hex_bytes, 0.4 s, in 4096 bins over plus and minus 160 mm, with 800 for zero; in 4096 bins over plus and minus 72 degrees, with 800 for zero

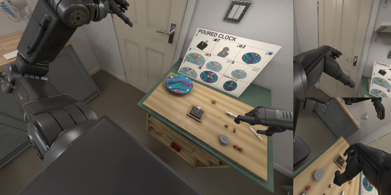R 344 332 117, -3 100 9, -87 -7 49, 34, tips 13 7 93, 13 72 94, 5 37 63, -8 34 55, -18 33 50. L -69 108 468, 74 55 38, 21 35 -91, 81, tips 13 10 103, 18 -89 104, 3 -89 105, -11 -90 102, -24 -88 86. Base. Camera 503, 0 80 60, 100 0 0

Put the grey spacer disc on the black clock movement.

87B775B178487A972D9278008008008008008008008008008008008008008008007FC7FD800800800800000800800800800800800800800800800800800800800800800800800
